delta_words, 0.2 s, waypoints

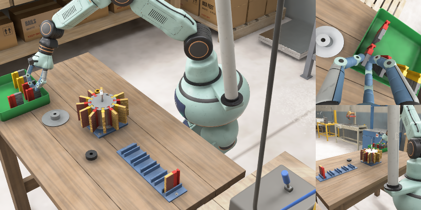R -520 1037 1520, -34 86 -39, -64 10 77, 6, tips 0 -18 146, 6 4 145, -5 4 146. Base. Camera 1120, 0 60 80, 100 0 0

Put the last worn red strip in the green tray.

R down 5 tipaway 0 close 6t500511495i488492492m512492491 B500500500
